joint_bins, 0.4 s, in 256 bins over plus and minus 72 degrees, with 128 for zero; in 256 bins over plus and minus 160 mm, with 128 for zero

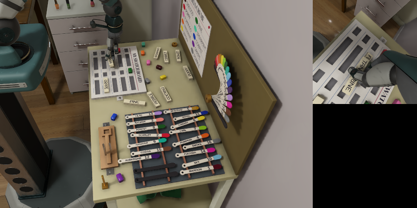R joints -35 39 119 22 -55, 384 201 850, -1 -60 -80, 1 80 -60, 0, tips 52 50 116, 21 45 119, 5 40 64. Torso joints 675. Base. Camera 444 -781 1633, 9 66 -75, 99 -12 2

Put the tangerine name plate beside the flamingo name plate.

120 129 131 124 136 0 128 128 128 128 128 128 128 128 128 128 128 128 128
